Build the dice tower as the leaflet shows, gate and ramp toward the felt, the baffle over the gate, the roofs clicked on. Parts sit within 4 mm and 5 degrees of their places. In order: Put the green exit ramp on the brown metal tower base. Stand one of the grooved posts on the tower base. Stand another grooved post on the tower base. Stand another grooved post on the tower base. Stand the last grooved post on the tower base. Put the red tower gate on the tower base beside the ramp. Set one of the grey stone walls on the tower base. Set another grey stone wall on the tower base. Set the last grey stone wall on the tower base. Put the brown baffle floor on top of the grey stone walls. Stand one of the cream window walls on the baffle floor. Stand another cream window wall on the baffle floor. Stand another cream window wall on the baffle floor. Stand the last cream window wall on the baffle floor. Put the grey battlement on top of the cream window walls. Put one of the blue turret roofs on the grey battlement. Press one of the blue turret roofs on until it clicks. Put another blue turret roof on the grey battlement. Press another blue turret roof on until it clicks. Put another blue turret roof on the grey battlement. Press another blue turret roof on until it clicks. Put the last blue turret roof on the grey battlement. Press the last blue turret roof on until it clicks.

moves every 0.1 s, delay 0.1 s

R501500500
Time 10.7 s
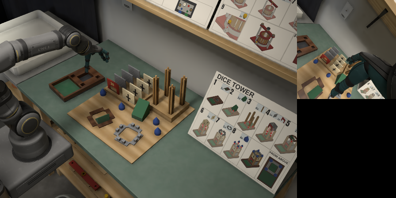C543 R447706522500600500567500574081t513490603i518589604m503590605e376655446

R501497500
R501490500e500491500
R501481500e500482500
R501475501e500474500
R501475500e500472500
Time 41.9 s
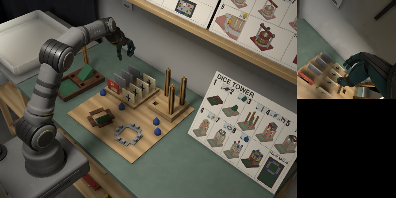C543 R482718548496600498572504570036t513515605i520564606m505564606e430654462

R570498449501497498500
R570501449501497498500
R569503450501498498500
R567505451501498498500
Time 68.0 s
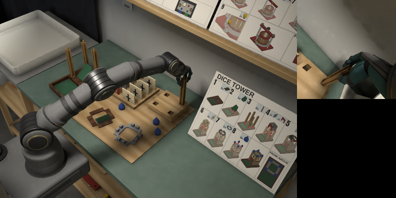C543 R537739532506600506568492573022t513523604i520557605m505558605e461678458

hold
hold
Rt501507500i498495500m498495500
Rt501510499i499492498m498492497
Rt501510499i499492498m499492497
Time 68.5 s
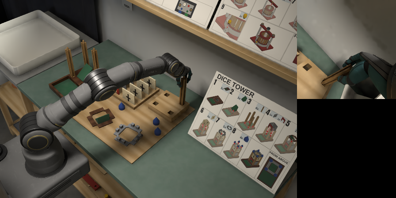C543 R537739532506600506568491573022t513523605i519557606m504557606e461678458

Rt501511499i499492498m500492497
Rt501512497i499492497m500492496
Rt500513497i499492497m500492496
Ri499492497
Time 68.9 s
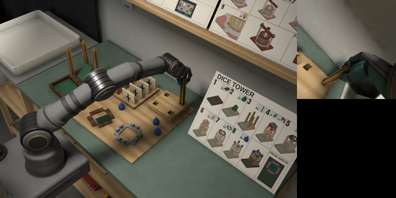C543 R537739532506600506568492573014t513526605i518553604m503552603e461678458

Rt500514497
Rt500514496
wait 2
R500492500
R500484500
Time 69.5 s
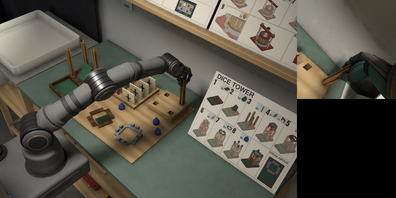C543 R537738532506600506568492573013t511526605i518552604m503552603e461678458

R500470500
R499463500
R492462502
R482467505
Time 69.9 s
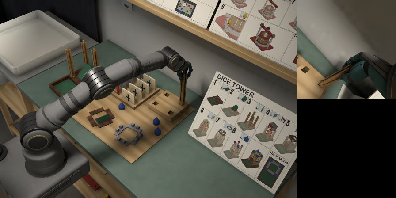C543 R537729532506600506568491573013t511526605i518552604m503551603e459675458

R466471511
R451471515499501501500
R438471520
R430473521499502502500
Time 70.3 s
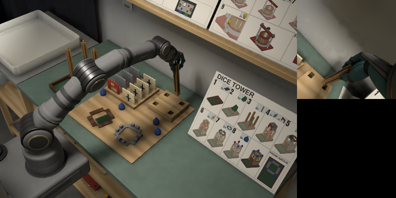C543 R521718538505600506569492572013t511526605i518552604m503551602e451665457

R425477523499502502500
R423481523499502503500
R422485524499502503500
R422489524498502503500
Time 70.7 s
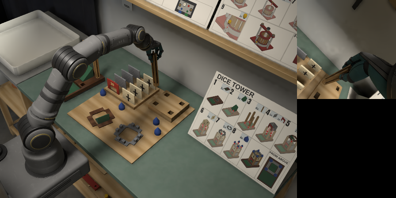C543 R499713544504600505570494571013t511526605i518552604m503551602e436655458

R422493525
R422497524498502503500
R422501525
R422505524499502503500
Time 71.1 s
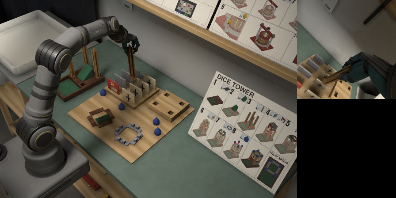C543 R470711553501600503572497569013t511526605i518552604m503551602e426651460

R422510525499502503500e483500510
R422513524499502503500
R423518524
R425522523499501502500
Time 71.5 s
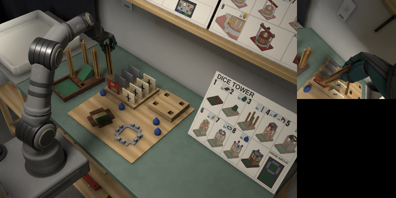C543 R448715560498600502573500568013t511526605i518552604m503551602e420651464

R428526522499501502500
R434528521
R444529517500501502500
R456528513
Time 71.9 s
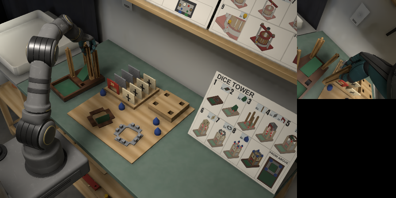C543 R426724568497600501574502567013t511526605i518552604m503551602e416655472

R471524508500501501500
R484520505
R494513502
hold
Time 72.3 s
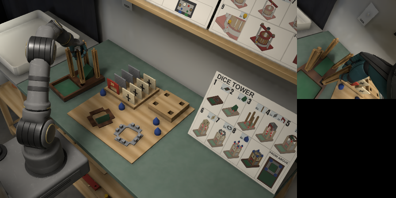C543 R418731570496600501575502567013t511526605i518552604m503551602e413658476

hold
R501500499
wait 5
R502499499
hold
hold
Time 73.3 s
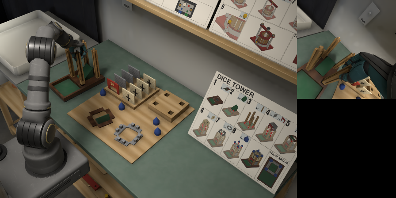C543 R418732570496600501574502567013t511526605i518552604m503551602e413658476

R501500500500498500500
R499502500501495501500
R499505500501494501500
R500506499
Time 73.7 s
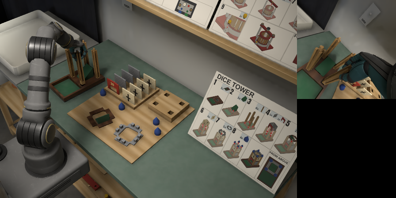C543 R418733570495600502571502570013t511526605i518552604m503551602e414658476

R502507500
R502507500500499500500
R502507500
R501507499
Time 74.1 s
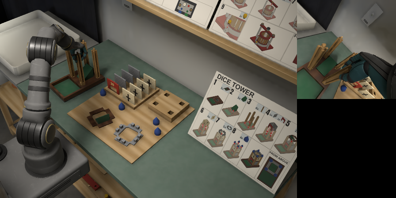C543 R418735570495600502570502571013t511526605i518552604m503551602e414658476

R501507499
R501507499
R501507499
R501507499
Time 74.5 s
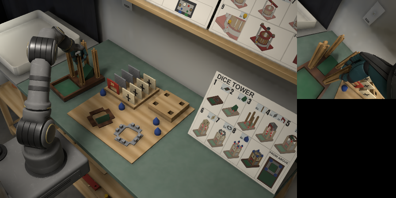C543 R418738570495600501570502571013t511526605i518552604m503551602e414659477

R501506500
R501504500
hold
hold
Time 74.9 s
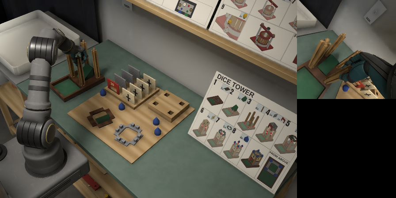C543 R418739570495600502570502571013t511526605i518552604m503551602e414659478

R501501499t501512497i500494498
Rt500506499i500497499m500497499
Rt500499500i500501500m500501500
R501499499
R501495499t500499499i500502500m500502500
R501488499t500499499i500502500m500502500
R501480500t500497499i500504500m500504500
R501473500t501490500i500508501m501509502
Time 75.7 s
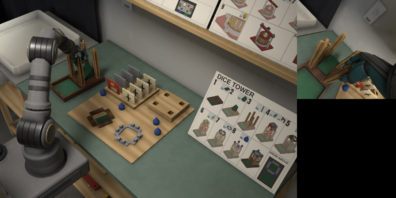C543 R418737570495600501570502571018t511524605i518555604m503554603e414659477

R501466500t501492500i501508501
R502463499t501496500i501504501m502505502
R510467497i501500500m501501501
R521478493i501499500
